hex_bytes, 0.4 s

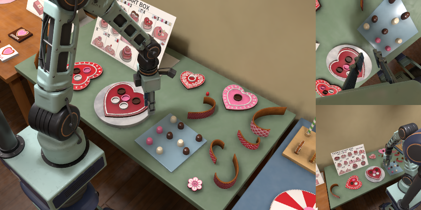R -38 963 865, -1 100 0, 29 0 -96, 38. Base. Camera 1074, 0 74 67, 100 1 0

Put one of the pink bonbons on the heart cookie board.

90CA569E78017F8972BA1800800800
